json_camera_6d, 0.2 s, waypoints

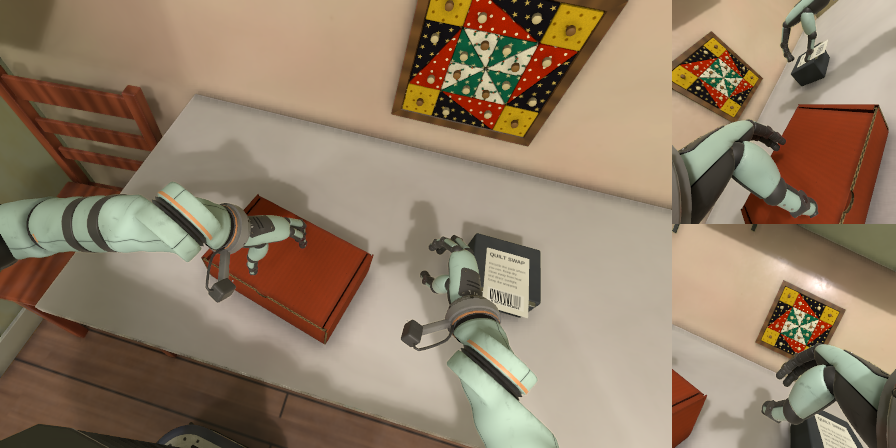R 149 58 585, -27 -6 96, 39 -92 6, 31, tips 13 17 105, 18 61 105, 3 61 105. L -93 50 601, -1 51 86, -81 49 -31, 75, tips 12 5 104, 18 -83 105, 3 -83 105. Base. Camera 659, 6 -54 -84
{"right": {"position": [0.149, 0.058, 0.585], "rotation": [-0.879, -0.392, -0.270, 0.392, -0.918, 0.057], "gripper": 0.031, "thumb": [0.013, 0.017, 0.105], "index": [0.018, 0.061, 0.105], "middle": [0.003, 0.061, 0.105]}, "left": {"position": [-0.093, 0.050, 0.601], "rotation": [0.580, 0.703, -0.412, -0.814, 0.492, -0.309], "gripper": 0.075, "thumb": [0.012, 0.005, 0.104], "index": [0.018, -0.083, 0.105], "middle": [0.003, -0.083, 0.105]}, "base": [0.000, 0.000, 0.000]}

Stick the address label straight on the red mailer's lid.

{"right": {"position": [0.179, 0.081, 0.574], "rotation": [-0.916, -0.353, -0.192, 0.373, -0.925, -0.078], "gripper": 0.031, "thumb": [0.013, 0.017, 0.104], "index": [0.018, 0.061, 0.105], "middle": [0.003, 0.061, 0.105]}, "left": {"position": [-0.097, 0.033, 0.611], "rotation": [0.445, 0.769, -0.459, -0.895, 0.392, -0.211], "gripper": 0.075, "thumb": [0.012, 0.005, 0.104], "index": [0.018, -0.083, 0.105], "middle": [0.003, -0.083, 0.105]}, "base": [0.000, 0.000, 0.000]}
